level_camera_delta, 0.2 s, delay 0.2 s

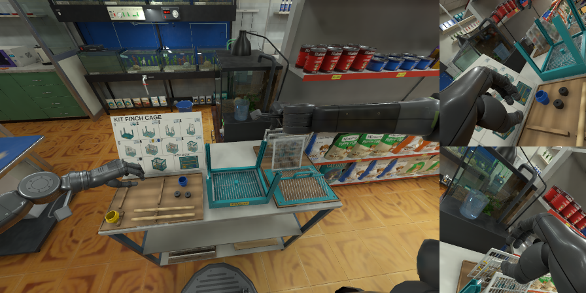R 209 330 493, 6 90 43, 15 -43 89, 30, tips 15 24 124, 23 69 126, 6 69 125, -10 40 66, -22 39 60. L -300 455 306, 36 88 30, -68 47 -56, 16, tips 15 -31 125, 24 -62 125, 6 -62 125, -10 -40 66, -21 -39 60. Base. Head -5 43. Camera 628, 0 68 73, 100 0 0

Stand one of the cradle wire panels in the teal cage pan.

R550567536514473498501t500500500i500500500m500500500r500500499l500500500 L500500500500500500501t500500500i500500500m500500500r500500501l500500500 B500500500 E500499
